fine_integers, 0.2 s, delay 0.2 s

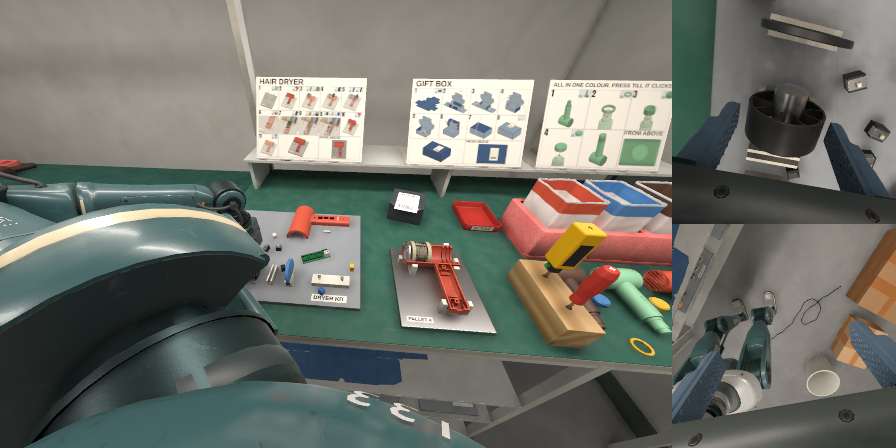R 281 -308 374, 0 0 -100, 0 -100 0, 110. L 193 506 61, 0 0 -100, 75 67 0, 75. Base. Head 47 39. Camera 88 63 521, 53 57 -63, 73 -68 0
28086,-30762,37400,31412,-8,6,11000,19298,50644,6060,-12825,-28666,45,7535,0,0,0,8192,6812

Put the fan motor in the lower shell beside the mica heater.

28096,-30754,37413,31416,-8,5,11000,19314,50661,6037,-12829,-28662,50,5371,-7,-1,0,8182,6812
